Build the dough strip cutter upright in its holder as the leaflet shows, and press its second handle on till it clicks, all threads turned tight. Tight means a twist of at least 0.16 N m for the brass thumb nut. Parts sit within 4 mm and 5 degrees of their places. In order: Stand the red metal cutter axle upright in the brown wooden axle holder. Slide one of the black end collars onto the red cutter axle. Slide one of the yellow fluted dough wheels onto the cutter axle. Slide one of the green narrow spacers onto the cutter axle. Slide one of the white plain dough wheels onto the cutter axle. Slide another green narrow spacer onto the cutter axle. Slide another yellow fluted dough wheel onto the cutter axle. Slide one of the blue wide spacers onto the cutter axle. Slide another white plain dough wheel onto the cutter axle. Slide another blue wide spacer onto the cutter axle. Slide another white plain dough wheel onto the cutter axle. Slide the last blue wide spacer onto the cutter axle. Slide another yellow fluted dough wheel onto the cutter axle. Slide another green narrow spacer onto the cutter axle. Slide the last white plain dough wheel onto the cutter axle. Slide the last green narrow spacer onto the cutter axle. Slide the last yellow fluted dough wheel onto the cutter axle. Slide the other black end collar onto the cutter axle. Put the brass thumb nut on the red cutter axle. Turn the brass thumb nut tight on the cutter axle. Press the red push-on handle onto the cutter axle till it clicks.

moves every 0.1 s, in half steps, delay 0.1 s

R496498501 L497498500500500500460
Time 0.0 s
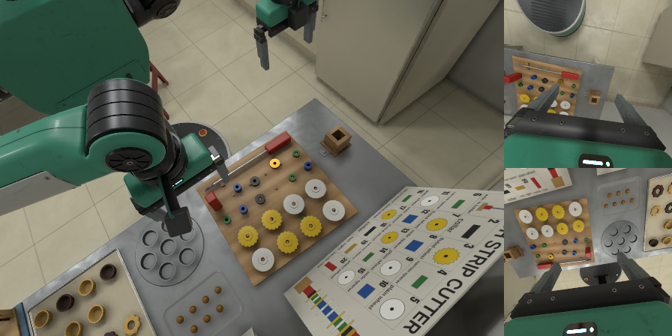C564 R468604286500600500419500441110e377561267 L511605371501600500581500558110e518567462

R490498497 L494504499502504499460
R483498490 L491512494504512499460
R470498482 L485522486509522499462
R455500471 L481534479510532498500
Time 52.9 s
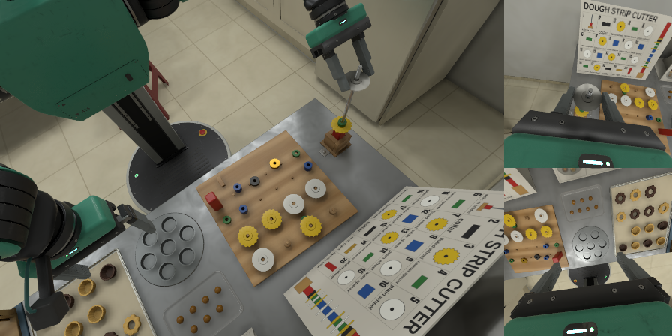C564 R437603265500600500419500441110e345564254 L546609348542567438417501444052e515588472

L496616501
L498606501
L497592502
L497564502
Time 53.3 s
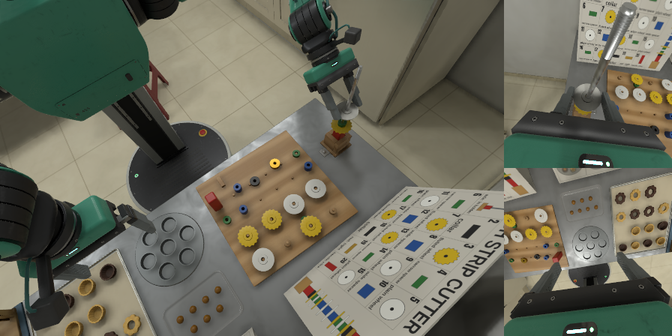C564 R437603265500600500419500441110e345564254 L546633347542567438417501445052e514590473

L497536502
L497516500
L497506500500500500511
hold
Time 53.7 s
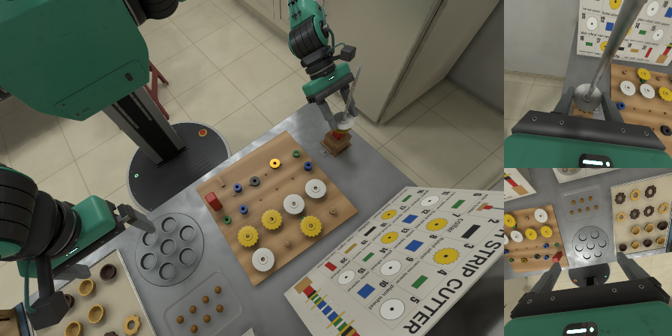C564 R437603265500600500419500441110e345564254 L546641347542567438417501445052e515591473

hold
hold
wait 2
L489484512
L478472525
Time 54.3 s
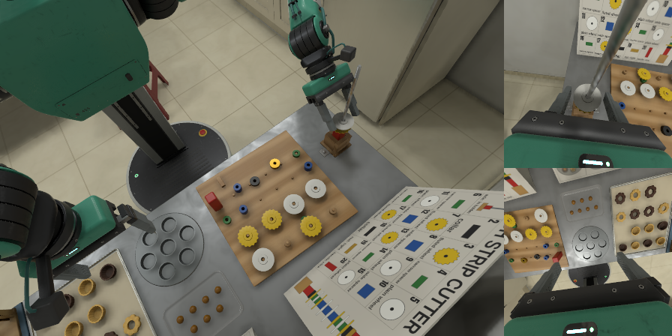C564 R437604265500600500419500441110e345564254 L546641348542567438417501445063e515591473

L455466537
L431472541500500500468
L412498528
L401530506
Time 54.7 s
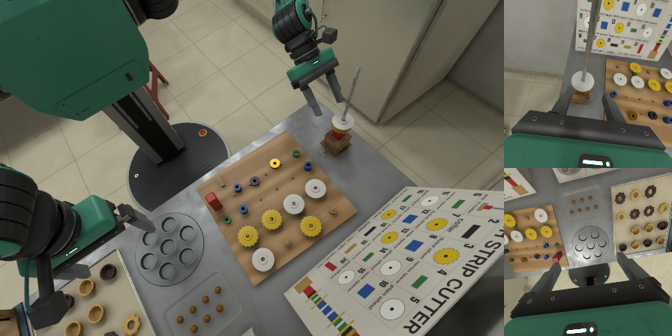C564 R437603265500600500419500441110e345564254 L535635356542566438417501444047e510589481

L411562477
L428580457
L448578454
L459566463
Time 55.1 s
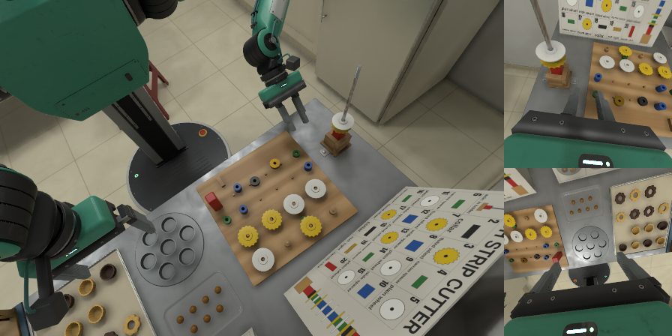C564 R437604264500600500419500441110e346564254 L517650349542566438417501445031e514592473

L477546477
L492526489
L497514495
L498506497
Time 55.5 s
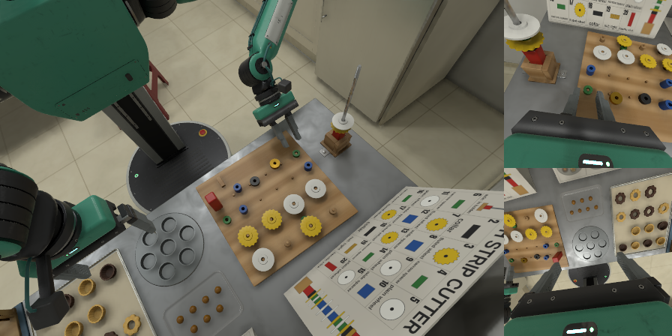C564 R437603265500600500419500441110e346564254 L514659345542566438417501444031e519598463

L499502498
hold
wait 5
L498496501
hold
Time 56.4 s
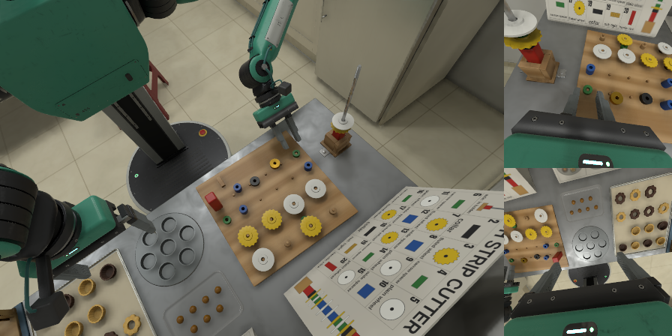C564 R437603265500600500419500441110e346564254 L514660344542566438417501445031e520599462

hold
hold
L506512488
L513524476e511512468
L513526476e511510468
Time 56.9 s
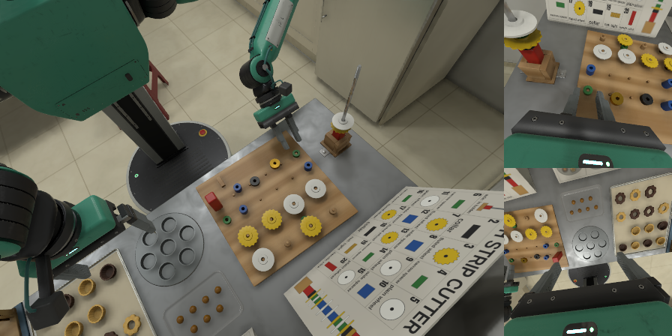C564 R437603265500600500419500441110e346564254 L515661343542566438417501444031e520599461

L511518480e509508474
L505510489
L500502497
hold
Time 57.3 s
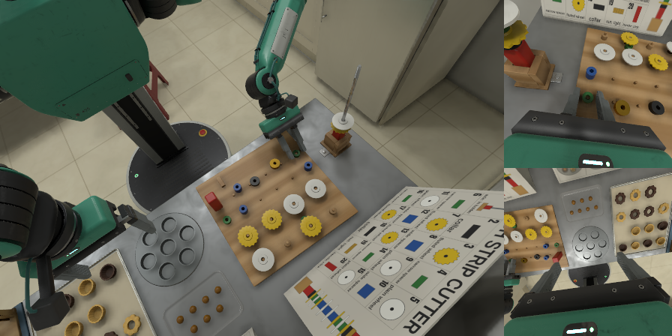C564 R437604265500600500419500441110e346564254 L517666339542566438417501444031e522601457

L497498500499500498469
hold
hold
hold
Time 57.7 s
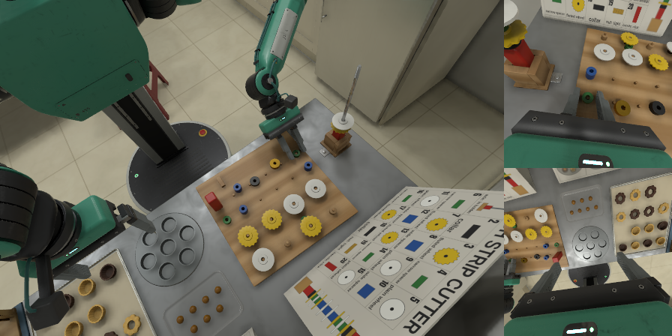C564 R437603265500600500419500441110e345564254 L517666339542566438417501445031e522601456

hold
hold
hold
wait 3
L498476501
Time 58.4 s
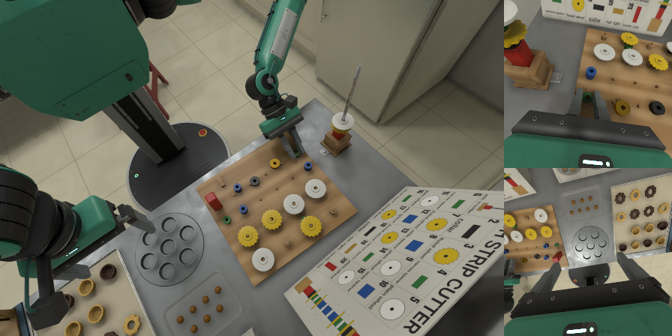C564 R437603265500600500419500441110e345564254 L517666339542566438417501445021e522601456

L500450500
L506420501
L513396505
L523382508
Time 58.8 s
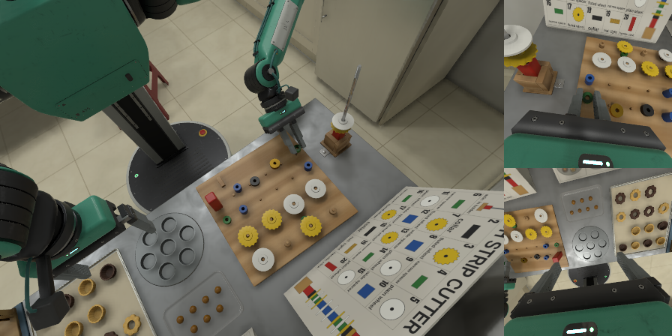C564 R437604265500600500419500441110e346564254 L518656339543566438417501444021e521598459

L531376510
L534374510
L534374510
L534374510
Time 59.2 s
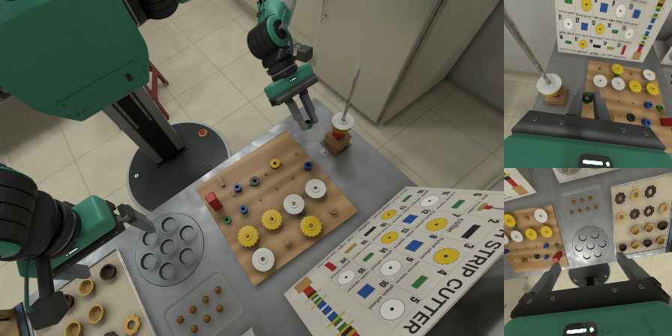C564 R437603265500600500419500441110e345564254 L525629341542566438417501445021e518591466

L532376511
L535374512
L540382511
L555416515
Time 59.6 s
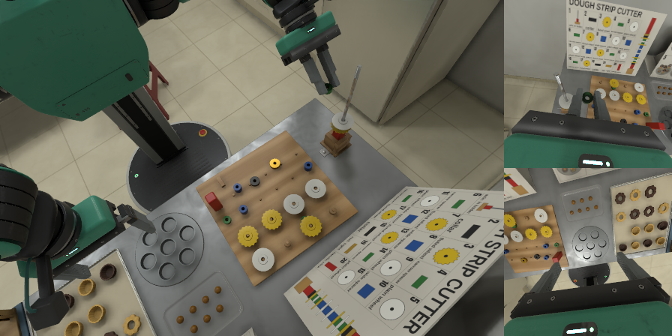C564 R437603265500600500419500441110e346564254 L533602344542566438417501445021e518588468

L565452520
L550490516
L526516509
L508516504
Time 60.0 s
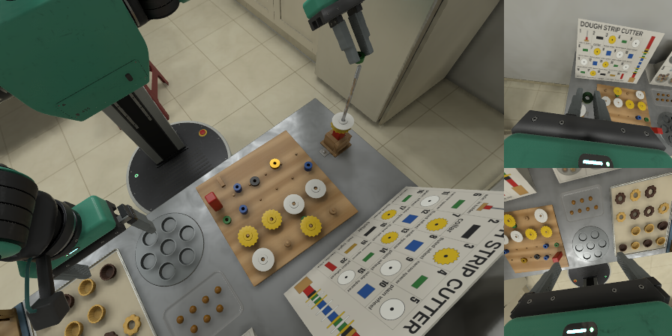C564 R437603265500600500419500441110e346564254 L545591348542566438417501445021e517587468

L498504501
hold
hold
hold
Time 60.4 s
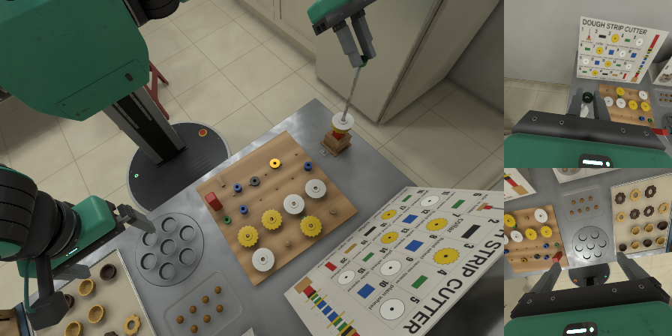C564 R437603265500600500419500441110e345564254 L546593348542566438417501444021e517587469

L497498500
L496500498
L496504498
L497508500
L498508501
hold
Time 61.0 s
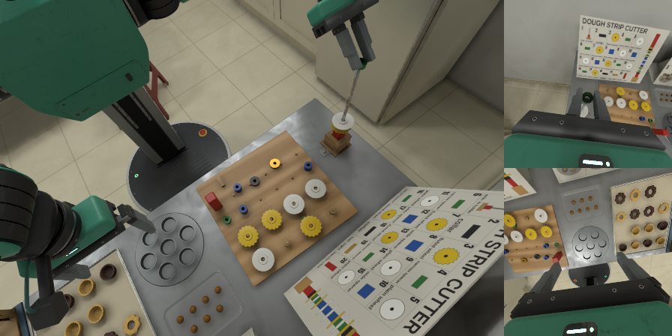C564 R437603265500600500419500441110e345564254 L546595348542566438417501444021e517587469

hold
L496498501
hold
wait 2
L497516500
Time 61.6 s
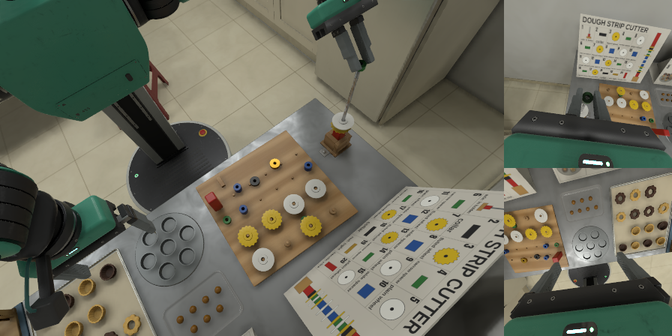C564 R437603265500600500419500441110e345564254 L546595348542566438417501444021e517587470

L497538500
L498566501
L498590501
L497606502
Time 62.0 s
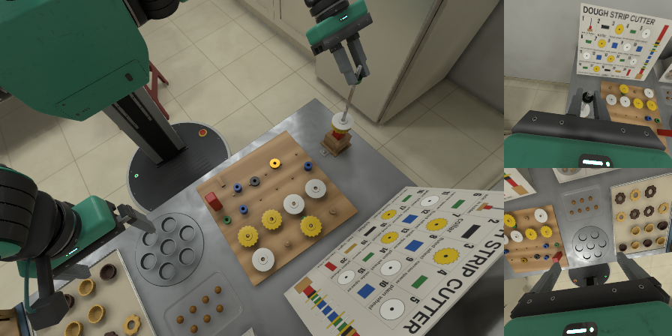C564 R437603265500600500419500441110e345564254 L546607347542566438417501444021e516588471

L497610502
L497602502
L496586501
L496560501
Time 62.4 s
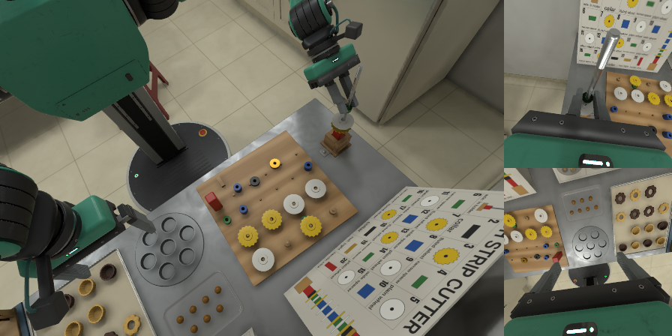C564 R437603265500600500419500441110e345564254 L546630347542566438417501445021e514590474

L498534501
L498516501
L497506502500500500510
hold
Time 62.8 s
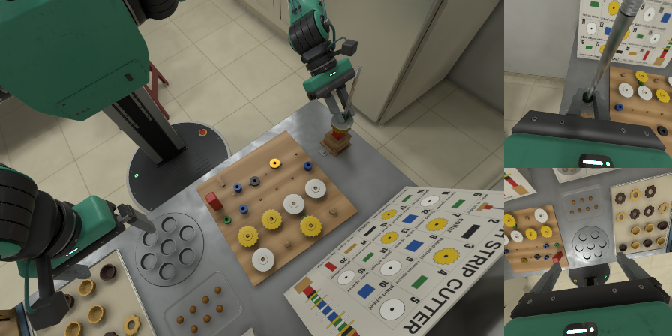C564 R437603265500600500419500441110e345564254 L546638347542566438417501445021e515591473

L497496500
hold
hold
hold
L489482515
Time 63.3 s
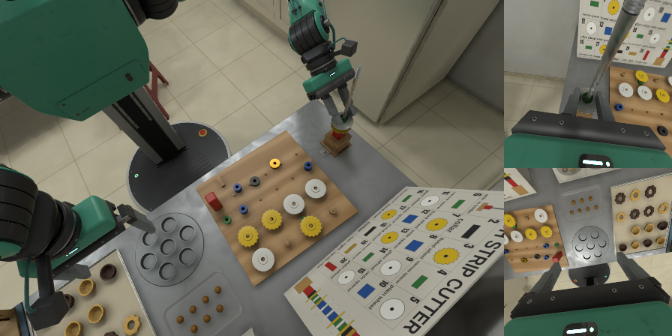C564 R437603265500600500419500441110e345564254 L546638347542566438417501445031e515591473

L475468527
L444466525502504499500
L415478511502510499532
L408502470500516500500
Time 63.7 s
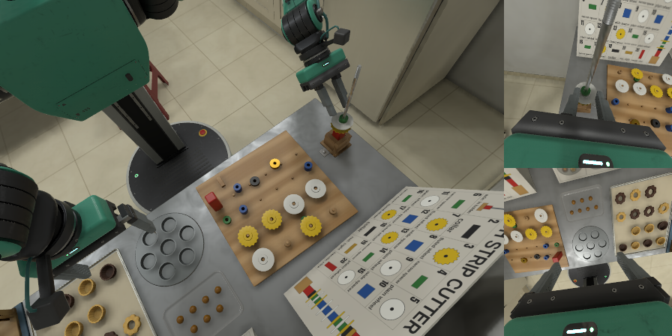C564 R437603265500600500419500441110e345564254 L540633352542566438416501446031e512589478

L412528427501520502500
R499500498 L424540402501522502500
L431544395500520500500
L434544395500518500500e543542384
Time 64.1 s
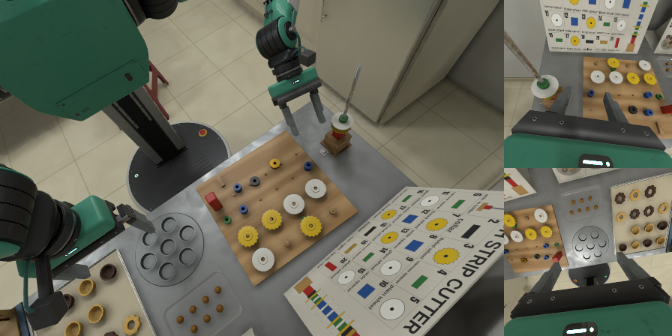C564 R437604264500600500419500441110e345564254 L522638338532567433409502458063e518594466

L431542395498520501500e534540381
L434540395500520500500e525540382
L436542398500518500500e515544386
L440542405500518500500e507540395
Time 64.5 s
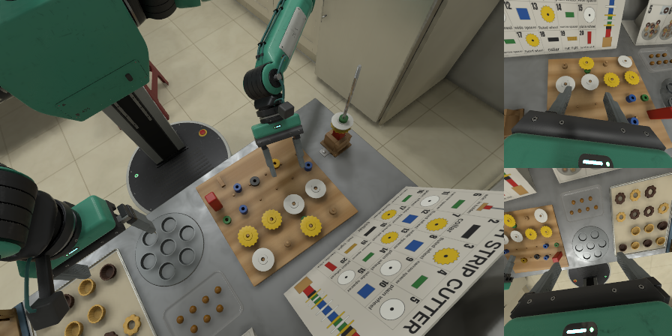C564 R437603265500600500419500441110e345564254 L508647315522567429404502472063e526603441

L451538420500516500500e501534414
L470530450497512500500e496524446
L487524478497506500500e497512475
L495514493500504500500e499504488
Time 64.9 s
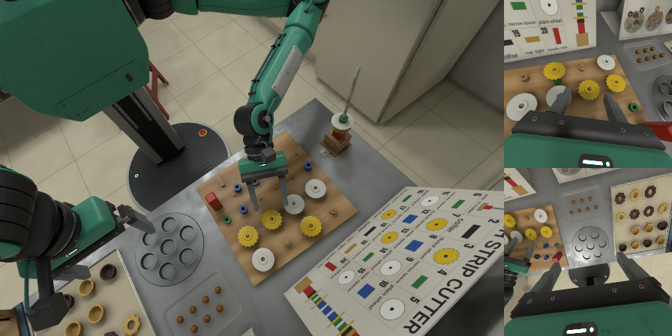C564 R437604264500600500419500441110e345564254 L498656297514567427401502483063e526610422

L499506498
L499502498500500500500
hold
hold
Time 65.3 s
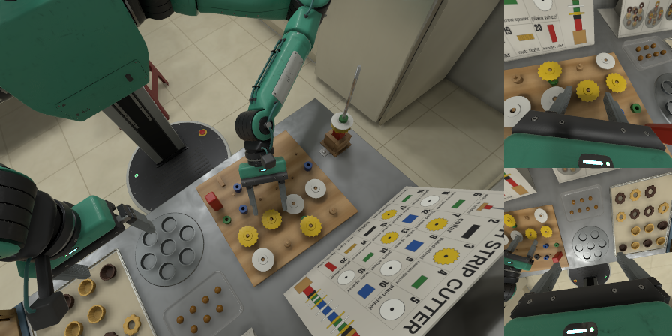C564 R437603265500600500419500441110e345564254 L498659295512567427401502485063e526611421

hold
L499510488
L500520476
L500522476
L500516483499500498500
